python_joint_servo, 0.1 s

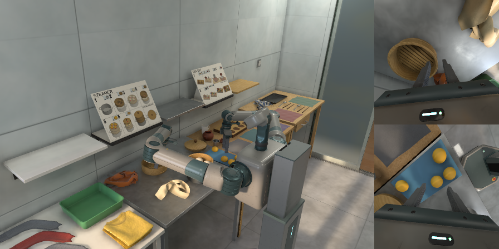R joints 94 63 -85 122 96 -96 12, 494 -340 108, 0 0 -100, -73 68 0, 70. L joints 99 22 -101 84 -95 89 -71, 717 139 91, 17 19 -97, -74 68 0, 40. Torso joints 597. Base. Camera -549 1257 1126, 61 -68 -40, -74 -67 1
right.servo_j([1.634, 1.108, -1.479, 2.128, 1.674, -1.680, 0.204])
right.gripper.move(0.070)
left.servo_j([1.735, 0.377, -1.755, 1.461, -1.658, 1.552, -1.239])
left.gripper.move(0.040)
torso.move(0.597)
base.move(0.000, 0.000, 0.000)

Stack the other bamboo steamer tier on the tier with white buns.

left.servo_j([1.708, 0.381, -1.766, 1.454, -1.680, 1.527, -1.242])
